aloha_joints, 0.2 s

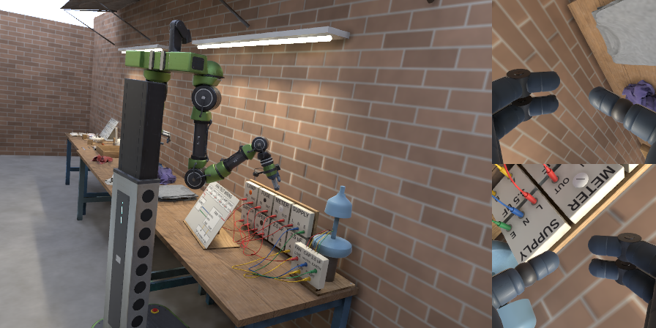R joints 52 -6 139 -4 -104 -90, 374 -476 396, 71 5 -70, 47 71 53, 24, tips 0 -21 129, 12 20 131, -12 20 131. L joints 59 -4 139 0 -104 -91, 362 505 418, 75 -1 -66, -47 69 -55, 24, tips 0 21 130, 12 -20 131, -12 -20 130. Torso joints 822. Base. Camera -999 -1569 808, 71 68 -19, 71 -70 13
[1.022, -0.072, 2.432, 0.009, -1.821, -1.580, 0.19, 0.000, 0.021, 0.130, 0.012, -0.020, 0.131, -0.012, -0.020, 0.130, 0.911, -0.111, 2.423, -0.067, -1.815, -1.567, 0.19, 0.000, -0.021, 0.129, 0.012, 0.020, 0.131, -0.012, 0.020, 0.131, 0.822, 0.000, 0.000, 0.000]

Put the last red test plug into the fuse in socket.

[1.021, -0.072, 2.432, 0.008, -1.821, -1.579, 0.19, 0.000, 0.021, 0.129, 0.012, -0.020, 0.131, -0.012, -0.020, 0.130, 1.022, -0.075, 2.434, 0.006, -1.819, -1.581, 0.19, 0.000, -0.022, 0.129, 0.012, 0.020, 0.130, -0.012, 0.020, 0.131, 0.822, 0.000, 0.000, 0.000]
